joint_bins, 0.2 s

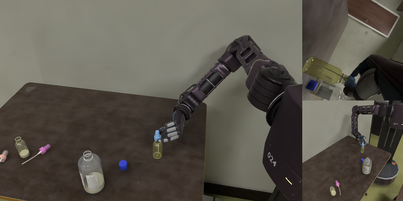R joints 100 113 -146 116 16 42 -41, 323 -309 95, 97 12 -23, -9 98 15, 9, tips 12 25 104, 13 56 105, 5 38 53, -9 36 47, -18 35 43. Torso joints 589. Camera 495 290 731, -19 -77 -61, -97 24 0

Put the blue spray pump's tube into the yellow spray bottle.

124 130 134 133 121 118 122 0 128 128 128 128 128 128 128 128 128 128 128 128 128 128 128 128
